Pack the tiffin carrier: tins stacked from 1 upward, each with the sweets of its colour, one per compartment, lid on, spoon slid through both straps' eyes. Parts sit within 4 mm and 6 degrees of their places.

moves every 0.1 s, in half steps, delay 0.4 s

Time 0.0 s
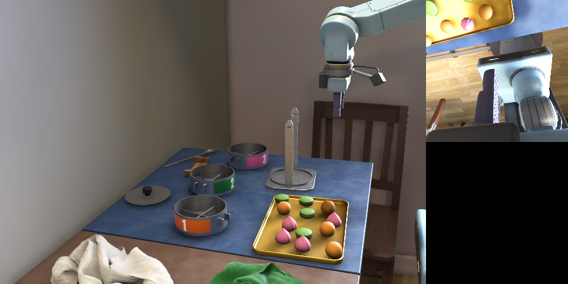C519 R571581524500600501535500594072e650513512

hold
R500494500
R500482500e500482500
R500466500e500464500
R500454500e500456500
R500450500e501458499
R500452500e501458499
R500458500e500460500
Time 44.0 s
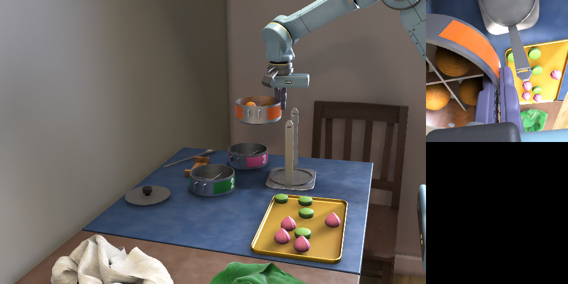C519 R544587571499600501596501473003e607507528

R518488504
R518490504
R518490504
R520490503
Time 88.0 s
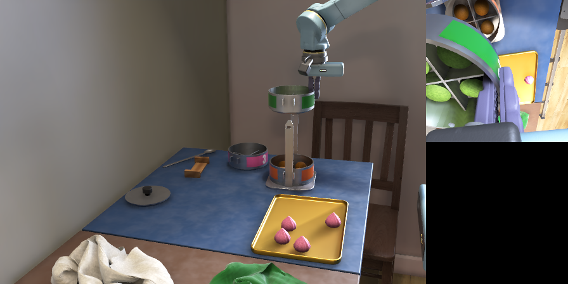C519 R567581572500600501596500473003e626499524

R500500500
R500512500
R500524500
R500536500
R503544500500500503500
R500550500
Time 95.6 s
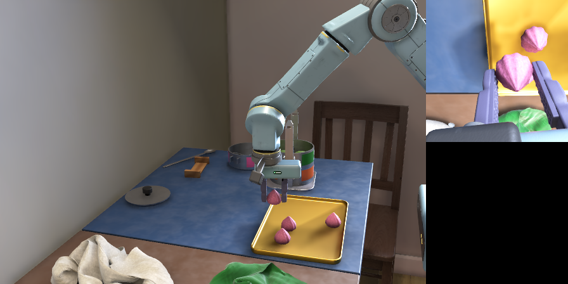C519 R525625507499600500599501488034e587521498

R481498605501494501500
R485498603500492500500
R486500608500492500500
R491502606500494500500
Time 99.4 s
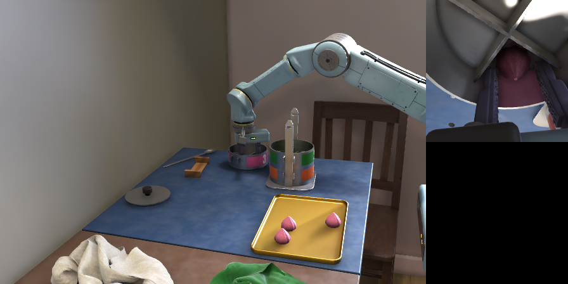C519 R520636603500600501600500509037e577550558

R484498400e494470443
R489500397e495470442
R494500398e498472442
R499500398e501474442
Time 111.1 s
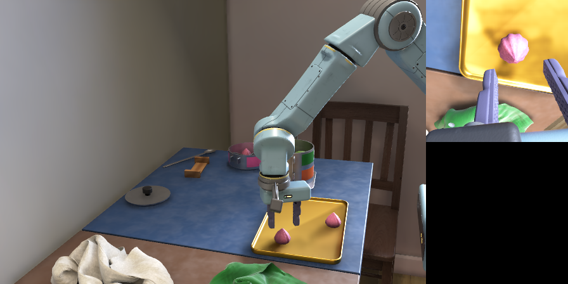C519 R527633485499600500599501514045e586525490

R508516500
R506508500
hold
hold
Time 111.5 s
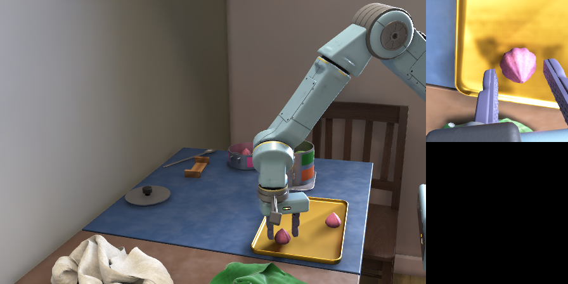C519 R527640485500600500599500514045e582529489

R500500500500498500489
R500500500
R501500501500500500500
hold
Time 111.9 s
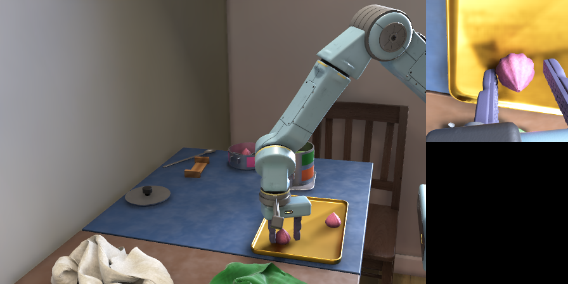C519 R528642485499600500599500514045e581529489

hold
hold
R499480499e509490508
R496462504500498500500
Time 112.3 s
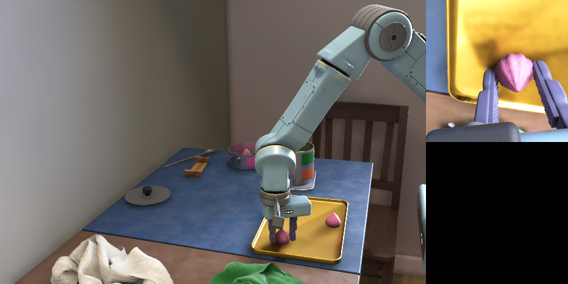C519 R528642485499600500599500515035e581529489

R480464531500488500500
R461480560500478500500
R452488582500472500500
R455488591500468500500
R461490594500466500500
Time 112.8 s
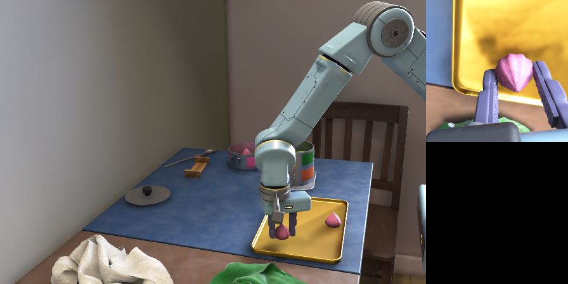C519 R528638486499600500599501515035e583527491

R464490599500466500500
R471490598500468500500
R475490599500468500500
R478490599500468500500
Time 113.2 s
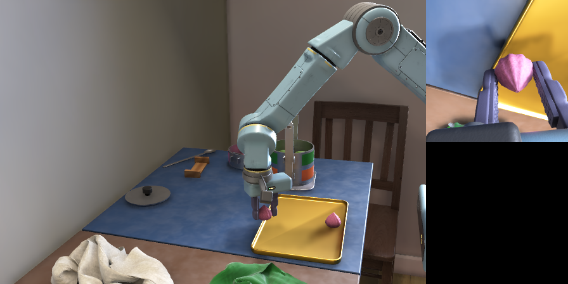C519 R520634500499600501595500532035e580529503

R482492601501468501500
R489492599501468501500
R492492602500468500500
R495492605500468500500
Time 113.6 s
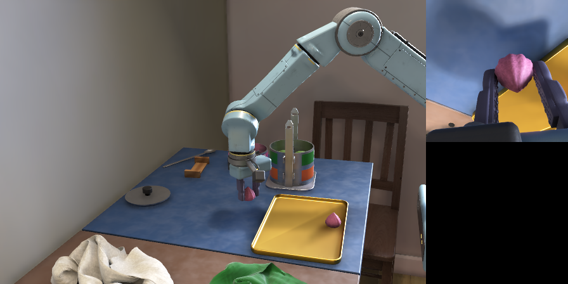C519 R513632521500600500584500555035e577531518

R499494603500468500500
R503492602500468500500
R508494603500468500500
R511494603500468500500
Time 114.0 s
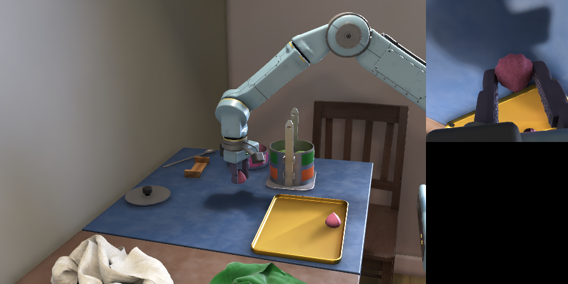C519 R510630544500600501567499574035e577535532

R516492600501468501500
R522494600501468501500
R527494597500468500500
R537496596500466500500
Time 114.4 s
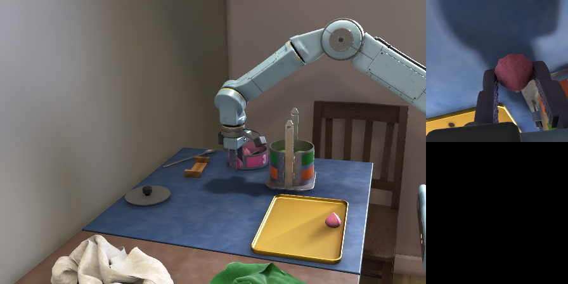C519 R510628570500600501544499590035e578539546

R546498590500468500500
R560500573500470500500
R568502559500470500500
R558500532500478500500
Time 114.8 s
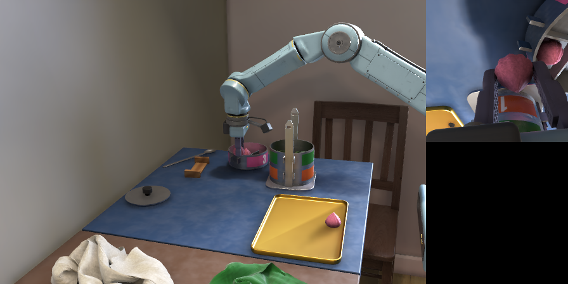C519 R515627592500600501521499598035e582543559

R541502512500486500500
R520502500
R508500500500498500500
hold
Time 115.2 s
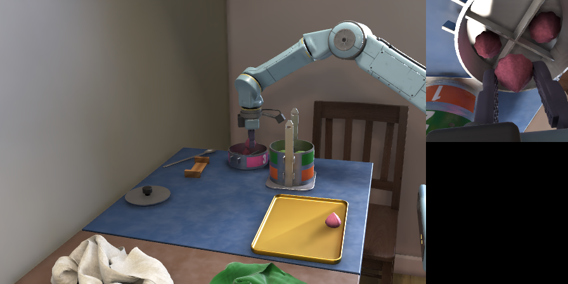C519 R528627608500600501497499600035e591542569

hold
R497510500
R497522500
R500542500
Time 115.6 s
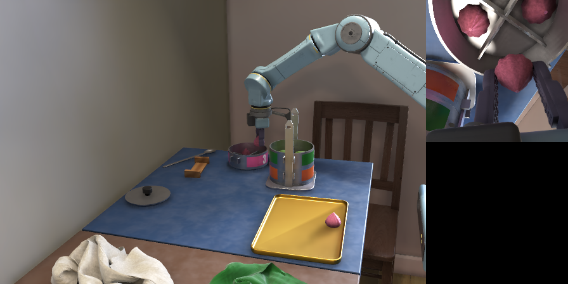C519 R534627610500600501490499600035e595539571

R500556500
R500550500
R500536500
R500518500
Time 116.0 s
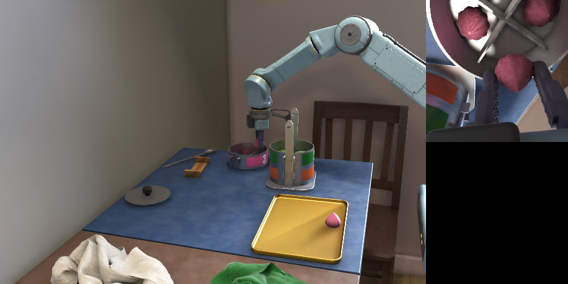C519 R533630610500600501490499600035e594540571

R499510499500500500503
Re504500504
hold
hold
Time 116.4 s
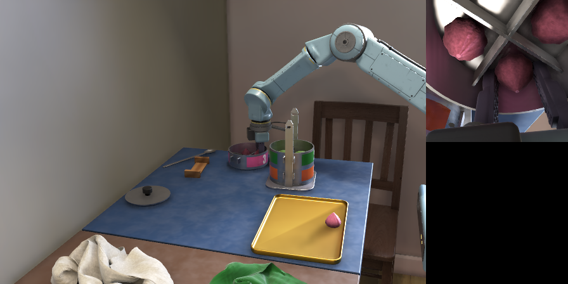C519 R534640610500600501490499600035e592545573

hold
R500486500
R500470500
R500450500
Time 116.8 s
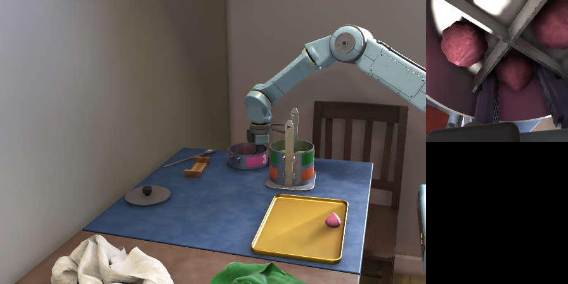C519 R533641610500600501490499600037e592546574

R500434500
R500412494
R499400487500500500507
R496396476
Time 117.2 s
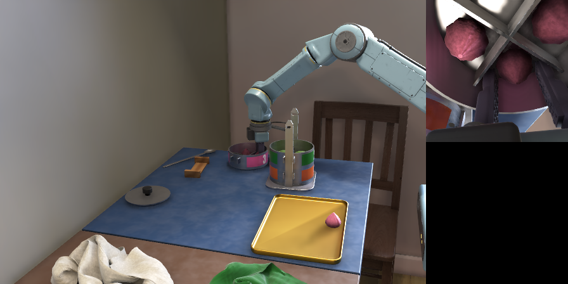C519 R533638610500600501491499600038e593544573

R496402465
R497410443
R497424426
R499444409500498500500
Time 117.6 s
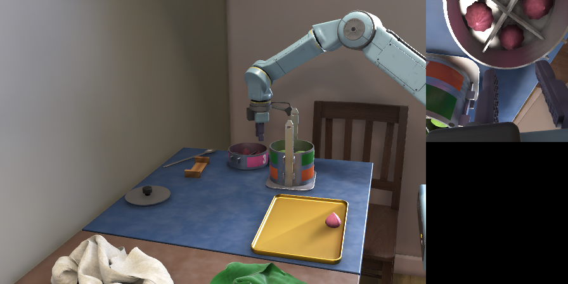C519 R533619608500600501491499600038e597535569

R502462398
R509482394
R512498394
R516510392
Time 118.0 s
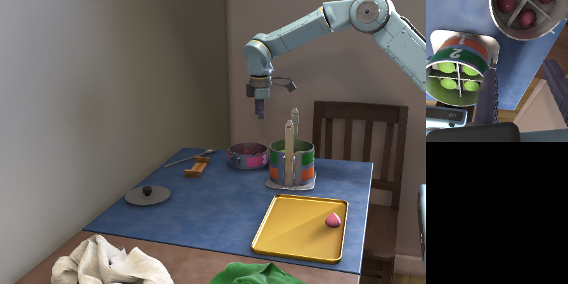C519 R533601599500600501491499600045e601524559

R519518395
R523526397
R528532395
R529538402e508486469
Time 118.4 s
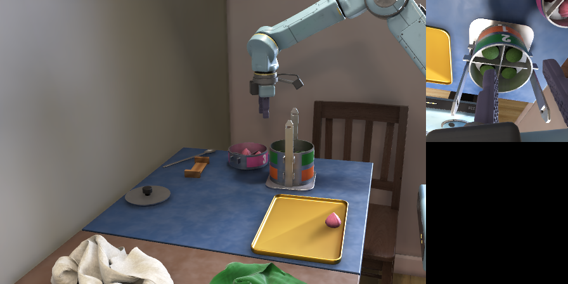C519 R534595573499600501490499599045e605514546

R532542402e507490470
R535544408
R539546406
R540548411
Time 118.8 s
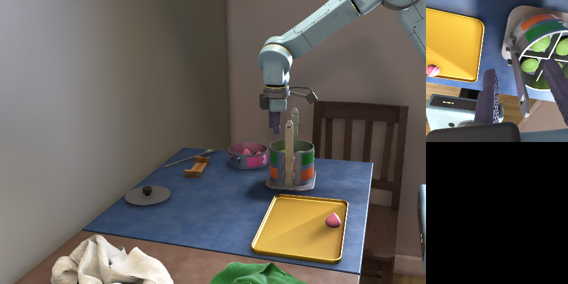C519 R538599553499600501490499599045e608509536

R543550413
R548554415
R549556416500498500500
R549556425
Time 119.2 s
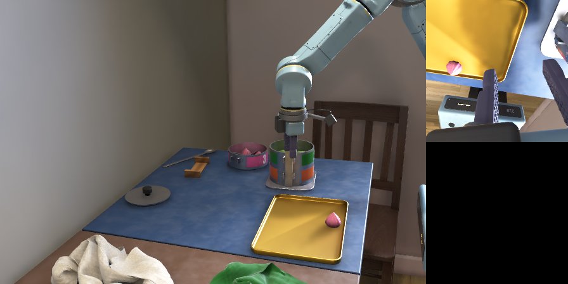C519 R547610529499600501490499599045e609507529

R550556429
R538544447
R527532467
R514516486
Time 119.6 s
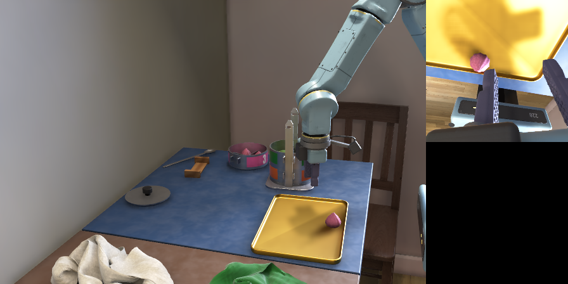C519 R556622510499600501489499599045e606507521

hold
R500500500
hold
R500502500
